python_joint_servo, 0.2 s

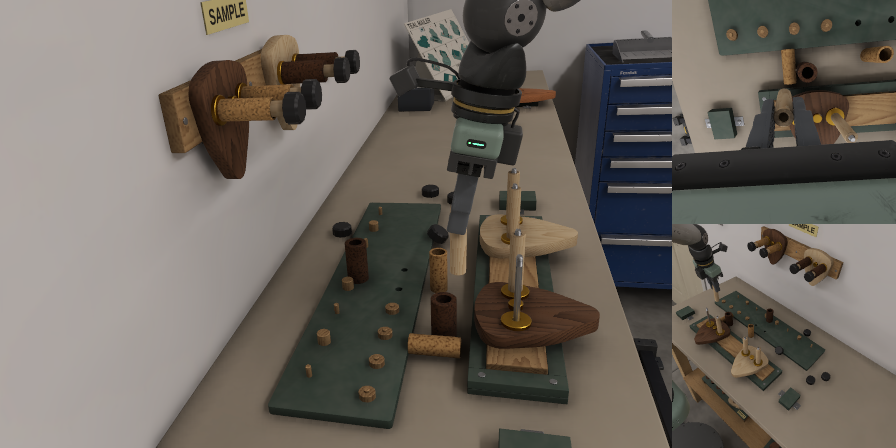R joints -21 8 2 113 -5 49 26, 469 165 203, 19 1 -98, 1 -100 -1, 18. Torso joints 533. Base. Camera 430 763 482, 27 -87 -42, -96 -26 -9
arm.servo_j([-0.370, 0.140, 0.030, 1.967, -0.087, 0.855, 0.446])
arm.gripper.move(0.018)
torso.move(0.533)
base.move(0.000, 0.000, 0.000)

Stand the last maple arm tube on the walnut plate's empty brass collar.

arm.servo_j([-0.368, 0.018, 0.033, 2.056, -0.080, 0.895, 0.441])
arm.gripper.move(0.000)
